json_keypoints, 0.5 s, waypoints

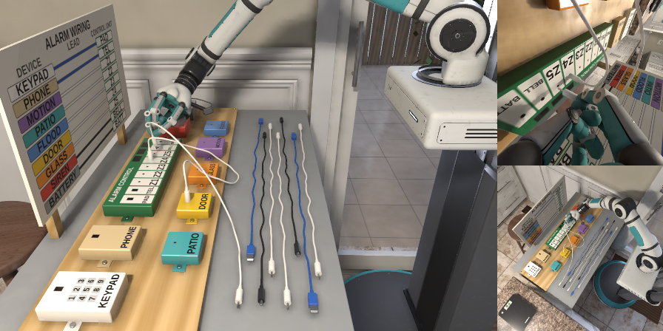R 761 -31 941, 42 73 -54, 73 8 68, 15, tips 0 32 88, 5 -4 141, -1 -7 126, -6 4 142, 17 5 105. Base. Camera 472 915 1377, 4 -87 -49, -100 -4 -1
{"arm": {"points": [711.5, -119.0, 1005.6, 748.7, -32.5, 929.2, 774.0, -29.7, 952.5], "thumb": [0.0, 31.7, 88.3], "index": [4.6, -3.8, 141.5], "middle": [-1.1, -7.4, 125.6], "ring": [-5.6, 3.6, 141.8], "little": [16.7, 5.0, 105.0]}, "base": [0.0, 0.0, 0.000]}

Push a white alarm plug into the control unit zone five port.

{"arm": {"points": [719.3, -113.7, 997.2, 752.9, -27.8, 918.2, 781.5, -25.0, 942.4], "thumb": [0.0, 27.8, 100.1], "index": [-7.2, 3.6, 131.1], "middle": [-10.0, -13.4, 111.7], "ring": [3.9, -3.9, 133.5], "little": [20.3, 6.6, 94.2]}}
